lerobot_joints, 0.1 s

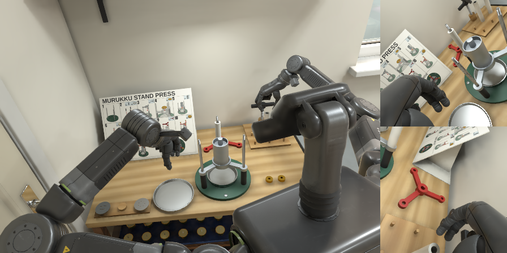R joints 92 41 -61 50 98 -82 -49, 651 -328 157, 0 0 -100, 57 82 0, 35, tips 15 22 124, 24 72 125, 6 72 125, -10 40 66, -21 39 60. L joints 125 62 -88 123 97 -72 29, 425 181 257, 0 0 -100, -82 57 0, 44, tips 15 -17 124, 23 -76 125, 6 -76 125, -10 -40 66, -22 -39 59. Torso joints 199. Base. Camera -173 287 794, 78 -23 -58, -36 -93 -11
{"right_j1.pos": 92.4, "right_j2.pos": 41.1, "right_j3.pos": -60.8, "right_j4.pos": 49.5, "right_j5.pos": 97.5, "right_j6.pos": -81.8, "right_j7.pos": -48.8, "right_grip.pos": 37, "right_thumb_x.pos": 14.5, "right_thumb_y.pos": 21.8, "right_thumb_z.pos": 124.5, "right_index_x.pos": 23.8, "right_index_y.pos": 71.9, "right_index_z.pos": 125.5, "right_middle_x.pos": 6.1, "right_middle_y.pos": 72.1, "right_middle_z.pos": 125.1, "right_ring_x.pos": -9.9, "right_ring_y.pos": 40.3, "right_ring_z.pos": 66.0, "right_little_x.pos": -21.1, "right_little_y.pos": 39.0, "right_little_z.pos": 59.6, "left_j1.pos": 125.2, "left_j2.pos": 62.4, "left_j3.pos": -88.2, "left_j4.pos": 122.7, "left_j5.pos": 97.1, "left_j6.pos": -72.0, "left_j7.pos": 29.4, "left_grip.pos": 46, "left_thumb_x.pos": 15.0, "left_thumb_y.pos": -17.4, "left_thumb_z.pos": 124.2, "left_index_x.pos": 23.4, "left_index_y.pos": -76.4, "left_index_z.pos": 125.4, "left_middle_x.pos": 6.2, "left_middle_y.pos": -76.5, "left_middle_z.pos": 125.2, "left_ring_x.pos": -9.9, "left_ring_y.pos": -40.1, "left_ring_z.pos": 66.2, "left_little_x.pos": -21.7, "left_little_y.pos": -38.9, "left_little_z.pos": 59.3, "t1.pos": 198.8, "forward.pos": 0.0, "left.pos": 0.0, "turn_left.pos": 0.0}

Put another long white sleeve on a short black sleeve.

{"right_j1.pos": 90.1, "right_j2.pos": 41.5, "right_j3.pos": -60.4, "right_j4.pos": 50.3, "right_j5.pos": 97.4, "right_j6.pos": -80.0, "right_j7.pos": -49.5, "right_grip.pos": 35, "right_thumb_x.pos": 14.6, "right_thumb_y.pos": 23.7, "right_thumb_z.pos": 124.5, "right_index_x.pos": 23.7, "right_index_y.pos": 70.4, "right_index_z.pos": 125.5, "right_middle_x.pos": 6.1, "right_middle_y.pos": 71.1, "right_middle_z.pos": 125.1, "right_ring_x.pos": -10.0, "right_ring_y.pos": 40.3, "right_ring_z.pos": 65.6, "right_little_x.pos": -20.7, "right_little_y.pos": 39.1, "right_little_z.pos": 59.7, "left_j1.pos": 125.2, "left_j2.pos": 62.4, "left_j3.pos": -88.2, "left_j4.pos": 122.7, "left_j5.pos": 97.1, "left_j6.pos": -72.0, "left_j7.pos": 29.4, "left_grip.pos": 46, "left_thumb_x.pos": 15.3, "left_thumb_y.pos": -17.0, "left_thumb_z.pos": 124.2, "left_index_x.pos": 23.4, "left_index_y.pos": -76.5, "left_index_z.pos": 125.4, "left_middle_x.pos": 6.2, "left_middle_y.pos": -76.6, "left_middle_z.pos": 125.2, "left_ring_x.pos": -9.9, "left_ring_y.pos": -40.2, "left_ring_z.pos": 66.3, "left_little_x.pos": -21.6, "left_little_y.pos": -38.9, "left_little_z.pos": 59.1, "t1.pos": 198.7, "forward.pos": 0.0, "left.pos": -0.1, "turn_left.pos": 0.0}
